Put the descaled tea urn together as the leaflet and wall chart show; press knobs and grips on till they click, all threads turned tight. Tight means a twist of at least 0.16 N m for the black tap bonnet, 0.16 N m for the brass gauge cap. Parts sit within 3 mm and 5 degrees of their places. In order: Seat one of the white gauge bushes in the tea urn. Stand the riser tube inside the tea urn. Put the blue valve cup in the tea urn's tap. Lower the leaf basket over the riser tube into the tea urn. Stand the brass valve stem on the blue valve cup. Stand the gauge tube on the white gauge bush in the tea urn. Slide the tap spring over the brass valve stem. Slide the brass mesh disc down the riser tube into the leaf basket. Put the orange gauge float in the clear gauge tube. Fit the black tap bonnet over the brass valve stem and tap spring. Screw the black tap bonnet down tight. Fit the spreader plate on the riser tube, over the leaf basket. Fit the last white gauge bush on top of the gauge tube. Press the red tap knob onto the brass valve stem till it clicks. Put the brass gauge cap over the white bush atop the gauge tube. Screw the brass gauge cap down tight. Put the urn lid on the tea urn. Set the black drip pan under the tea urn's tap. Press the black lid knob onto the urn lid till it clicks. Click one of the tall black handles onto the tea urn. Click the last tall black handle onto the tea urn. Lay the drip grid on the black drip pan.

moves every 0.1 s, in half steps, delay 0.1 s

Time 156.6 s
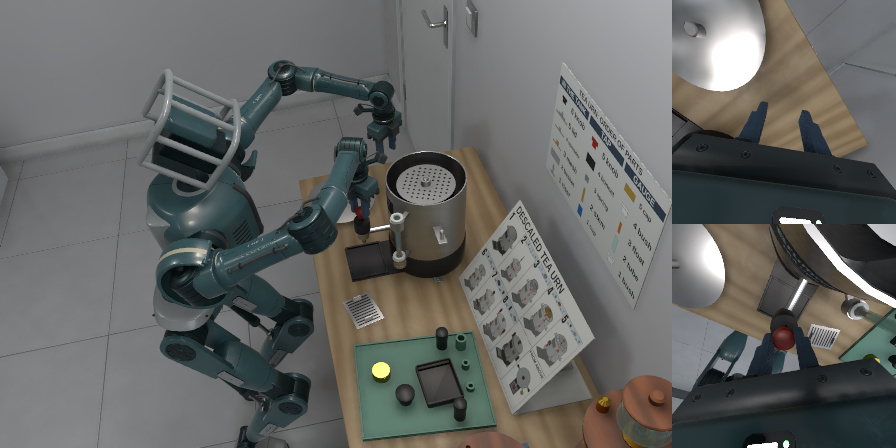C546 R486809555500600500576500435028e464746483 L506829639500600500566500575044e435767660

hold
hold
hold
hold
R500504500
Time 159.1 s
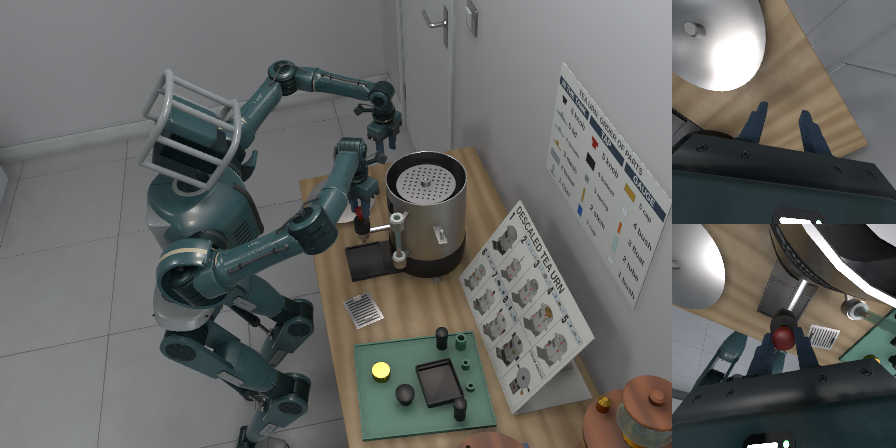C546 R486809555501600501575500434028e464746483 L506829639500600500566500575044e435767660

hold
R500496500
R500498500498500501500
hold
hold
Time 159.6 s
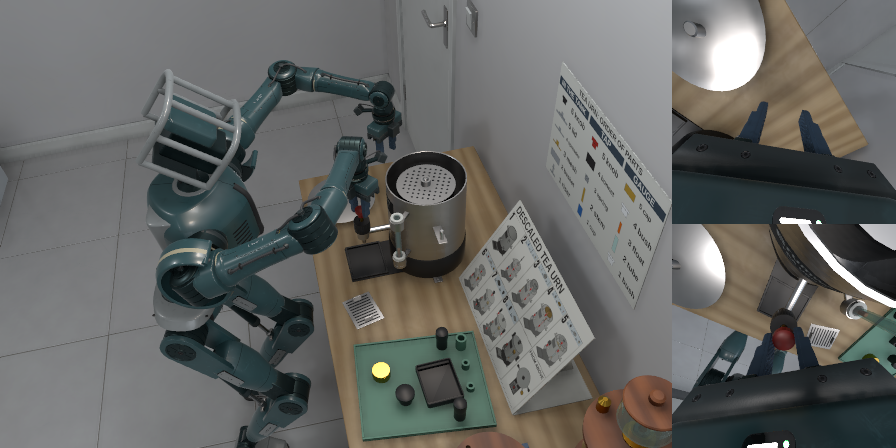C546 R486809555501600500575499434028e464746483 L506829639500600500566500575044e435767660

R500502500500498500500
R500504500500498500513
hold
hold
hold
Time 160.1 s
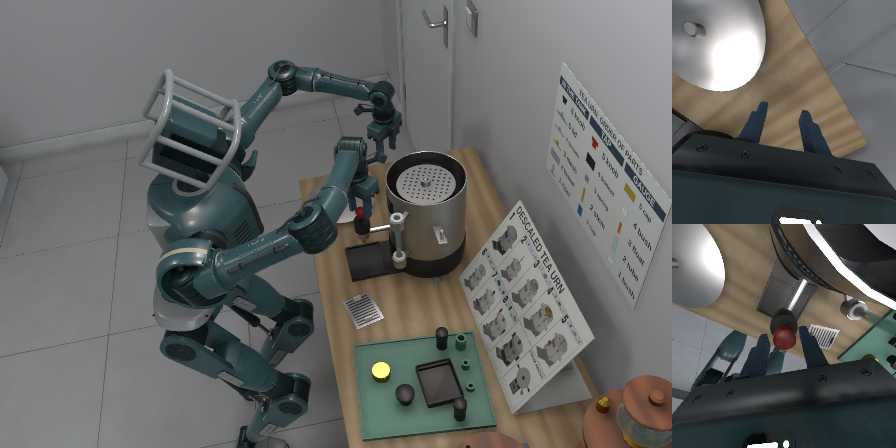C546 R486809555501600500576499435041e464746483 L506829639500600500566500575044e435767660

R500498500
R500488500
R500472496500500500515
R500458480
R503452459
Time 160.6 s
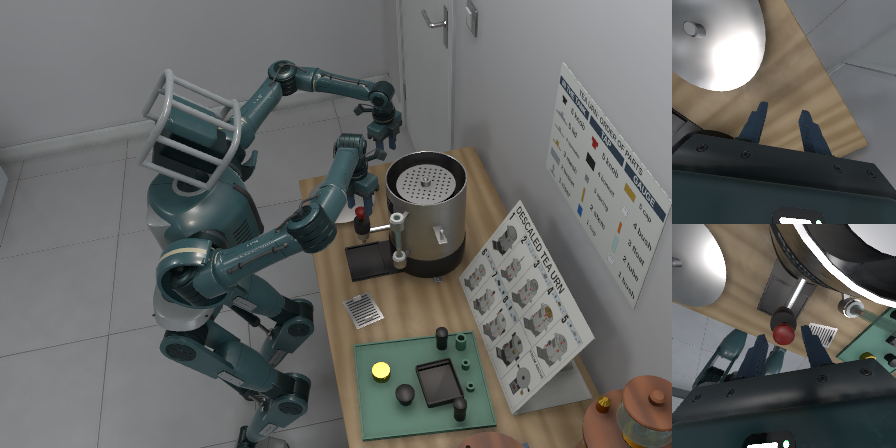C546 R486804553501600500576499435056e464744482 L506829639500600500566500575044e435767660

R506474424500496500500
R508502395500494500500
R508524381500494500500
R508530381498494501500
R507536384498494501500e476518401
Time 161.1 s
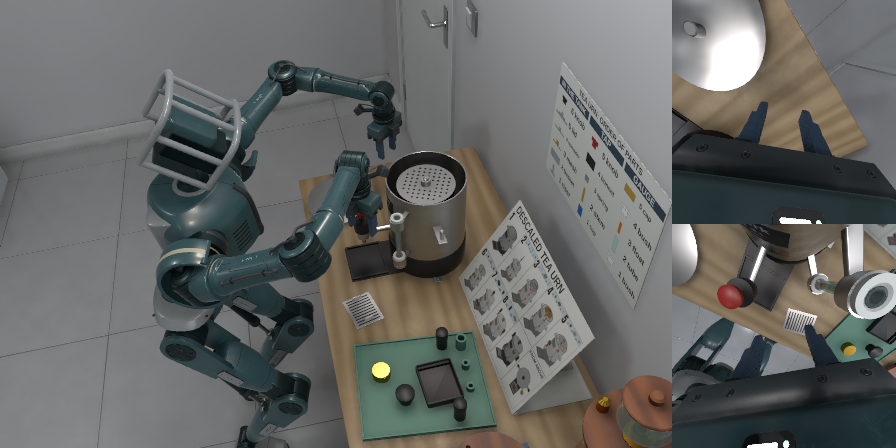C546 R488804527501600500579499439056e460745457 L506829639500600500566500575044e435767660

R508540386498494501500e470522404
R509546387500494500500e466528410
R509554392501494502500
R509562396499494503500
R508568399498494501500
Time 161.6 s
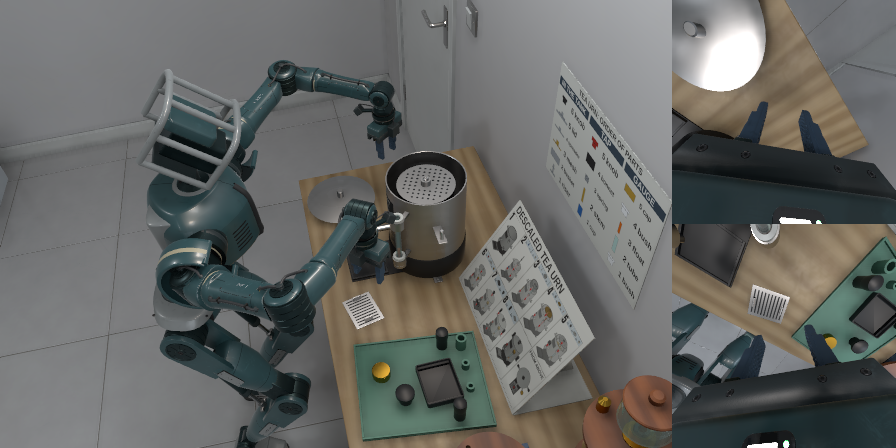C546 R490817498500600500582500443056e452753434 L506829639500600500566500575044e435767660

R507572402500494500500
R506574404500494500500
R506576404498494501500
R508574408498494501500e463532460
R507568412500496500500e463530464
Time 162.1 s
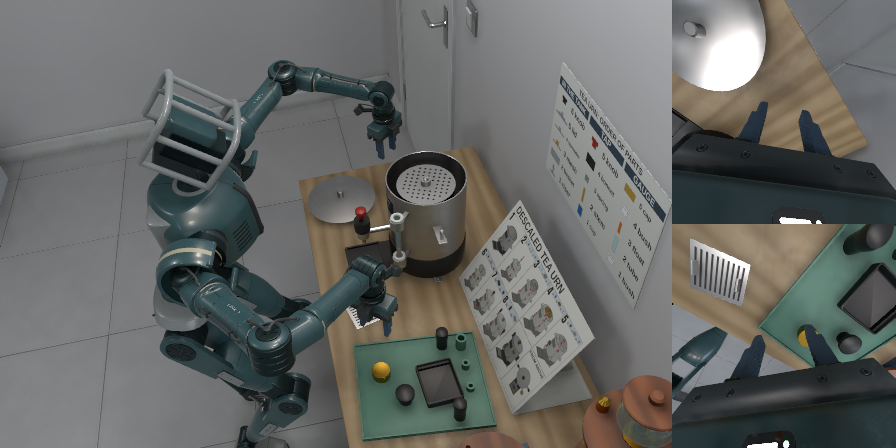C546 R491837473499600500585500448056e442765420 L506829639500600500566500575044e435767660

R506560424499496498500e469524472
R505544445
R504526467
R501512484500500500500
hold
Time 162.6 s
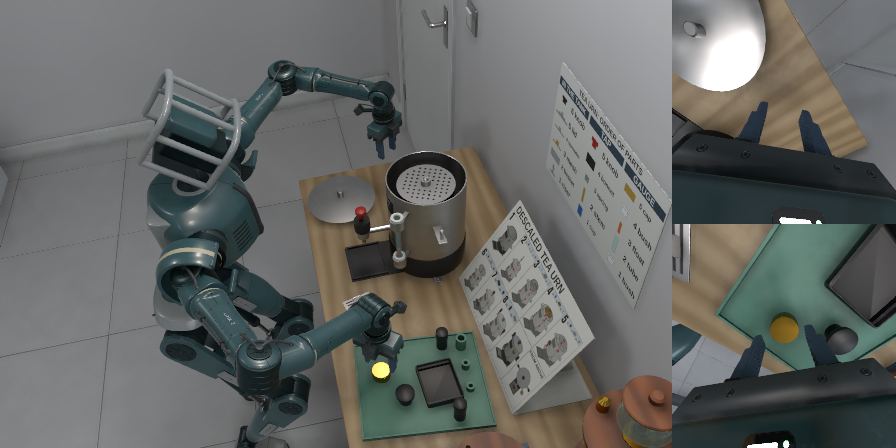C546 R492847460500600500586500449056e437769416 L506829639500600500566500575044e435767660

hold
hold
hold
R500506500
R500514500
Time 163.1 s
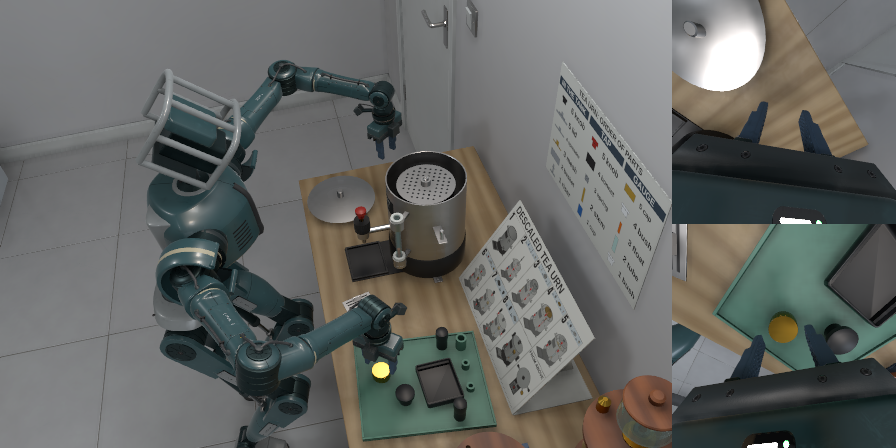C546 R492848460500600500586500449056e437769416 L506829639500600500566500575044e435767660

R500522500
R500526500
R500526500
R500526500
R501522502
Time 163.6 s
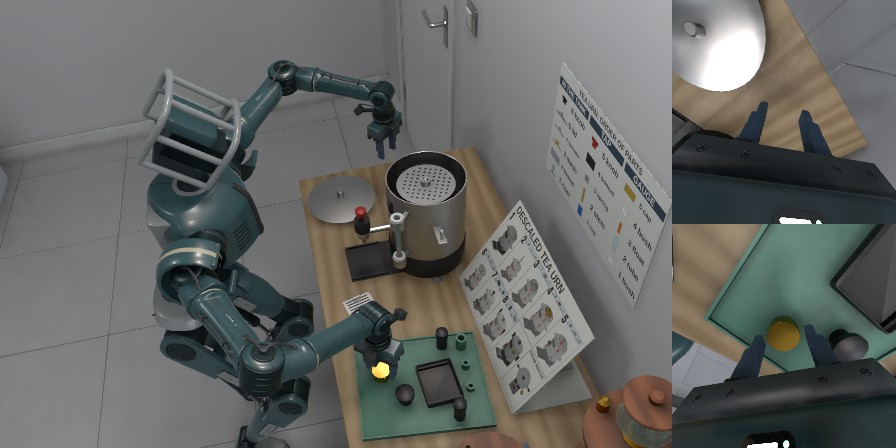C546 R492853460500600500586500449056e438771416 L506829639500600500566500575044e435767660

R501518502
hold
hold
hold
R500500500500500500480
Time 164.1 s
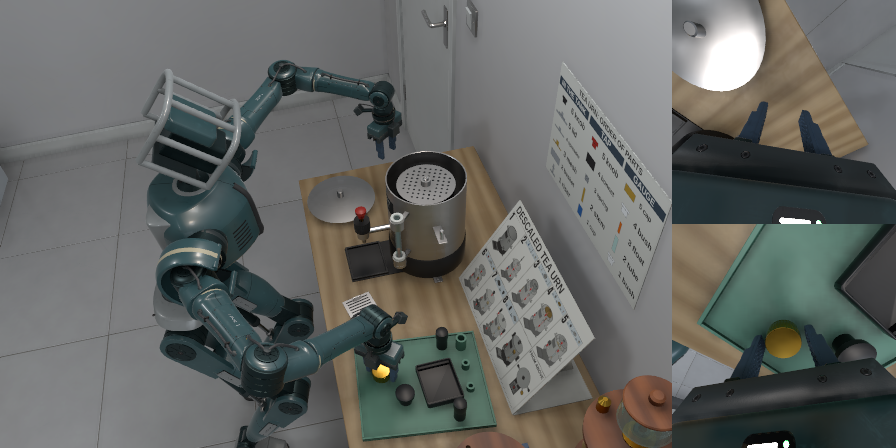C546 R492856460500600500586500449056e439772417 L506829639500600500566500575044e435767660

hold
hold
hold
hold
hold
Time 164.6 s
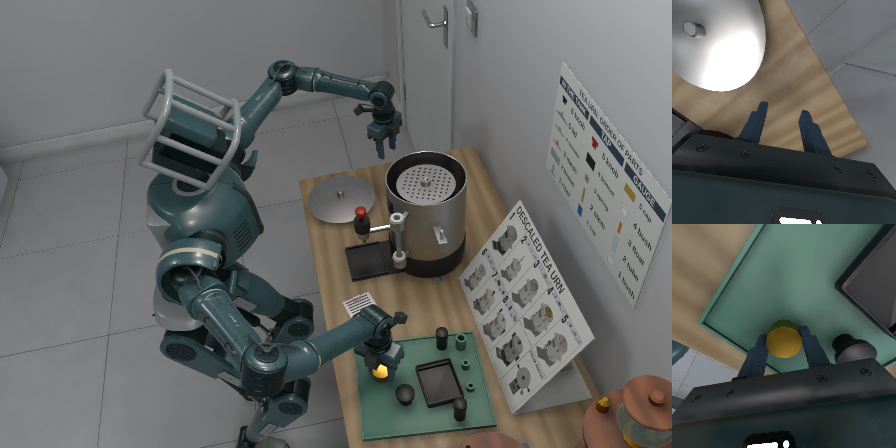C546 R492856460500600500586500449044e439772417 L506829639500600500566500575044e435767660

R500500500500500500490
hold
hold
hold
hold
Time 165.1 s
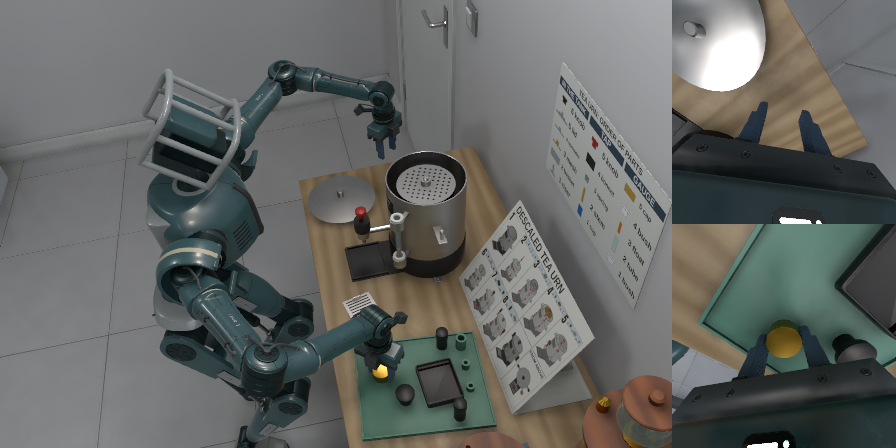C546 R492856460500600500586500449044e439772417 L506829639500600500566500575044e435767660

R500488500
R500472500
R503450505
R502432514500496500500
R506412528500480500500e503462507
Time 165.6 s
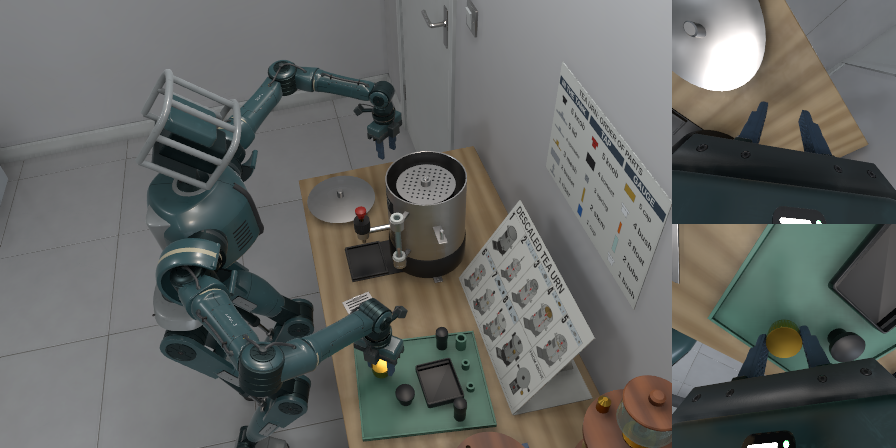C546 R493847461500600500587500450044e437769416 L506829639500600500566500575044e435767660

R511398541500462500500
R514392553498454501500
R514394558498452501500
R514396558500454500500
R515394559500454500500
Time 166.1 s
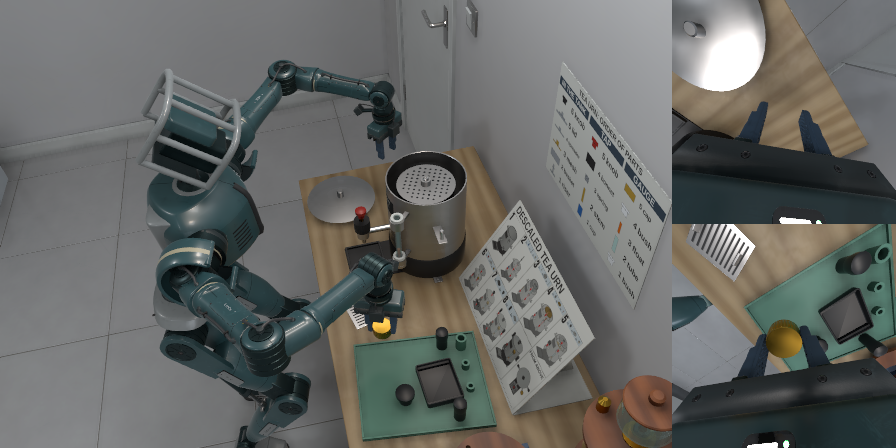C546 R496823473500600499598500483044e441761421 L506829639500600500566500575044e435766660

R515394559500454500500e528450546
R516396561500454500500
R517400565500454500500
R519408573498452501500
R522422585498450501500
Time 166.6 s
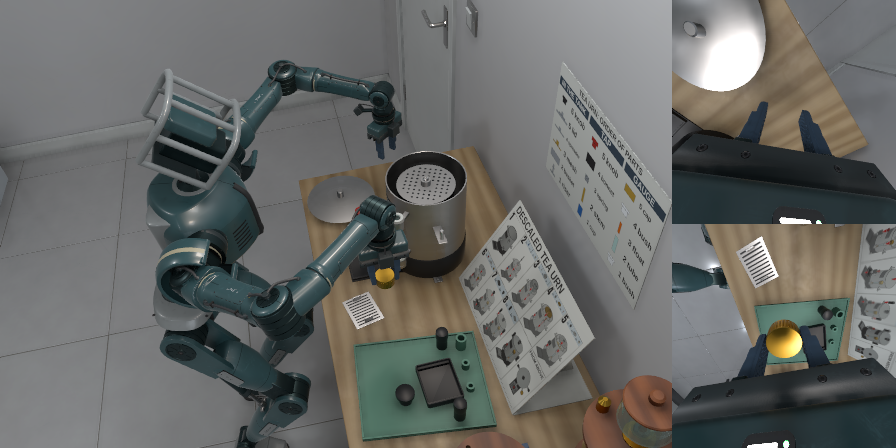C546 R500796489500600500597500525044e449749433 L506829639500600500566500575044e435766660

R525438596500450500500
R529456608500450500500
R530474612500452500500e537486606
R528488606500458500500e529492604
R526494592500464500500
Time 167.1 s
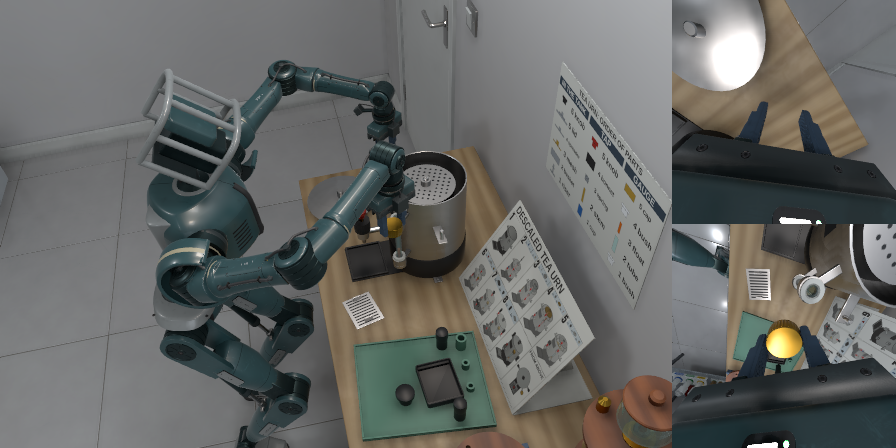C546 R508783519500600499574501567044e461742463 L506829639500600500566500575044e435767660

R517496565502474499500
R511498541502484499500
R506498517
R503500505499498498500
hold
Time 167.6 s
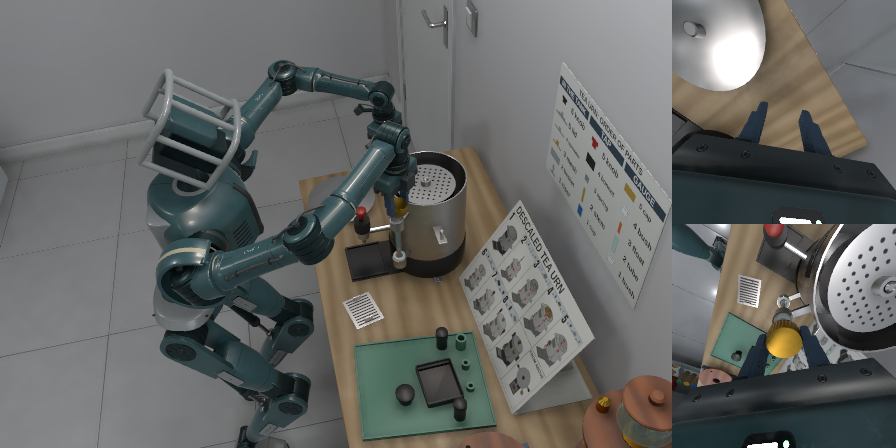C546 R511782529500600499565500576044e463743473 L506829639500600500566500575044e435767660

hold
hold
R498502501
R496506502
R495510503503500501500
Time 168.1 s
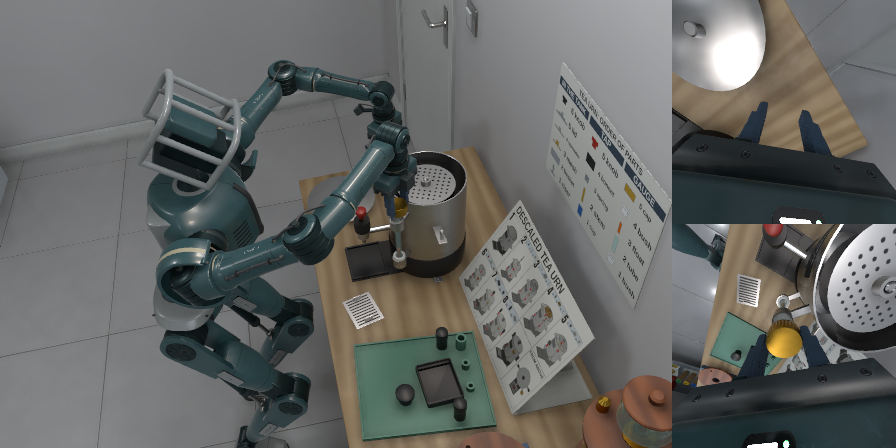C546 R511783529500600499565500576044e463743473 L506829639500600500566500575044e435767660

R495512503
R496510502
R496510502
R496512502
R498512501
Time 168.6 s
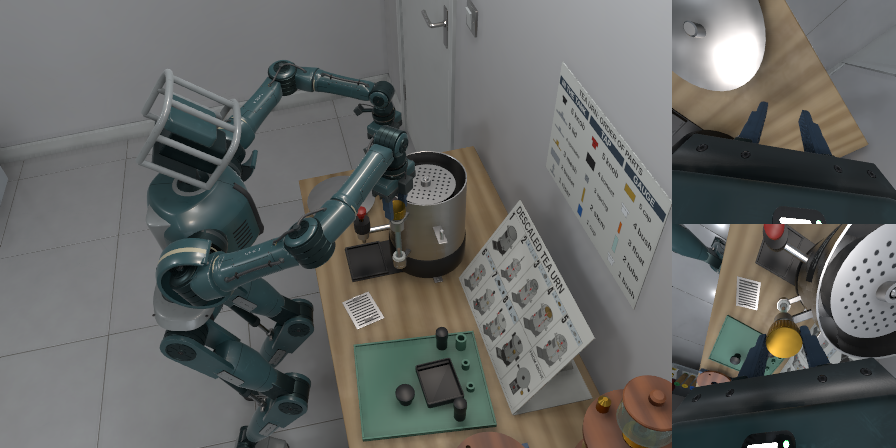C546 R509786530500600500565500576044e463744472 L506829639500600500566500575044e435767660

R500510500
R500510500
R500512500
R500512500
R500510500
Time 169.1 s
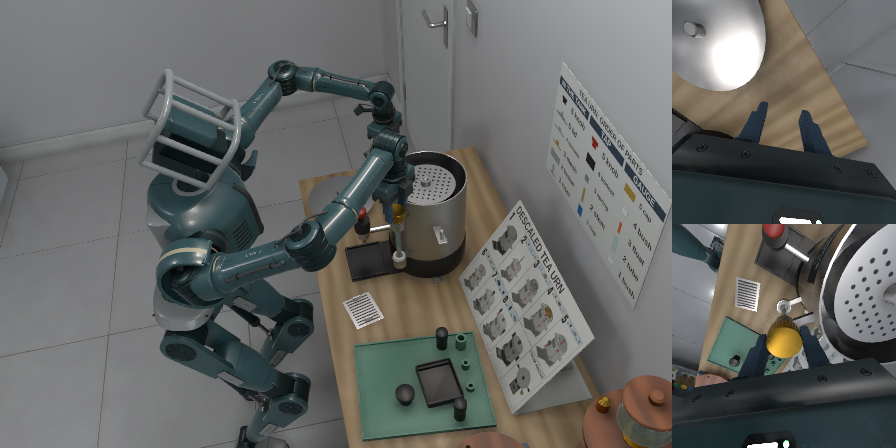C546 R509789530500600500565500576044e464746471 L506829639500600500566500575044e435767660

R500510500
R500512500
R500512500
R500512500
hold
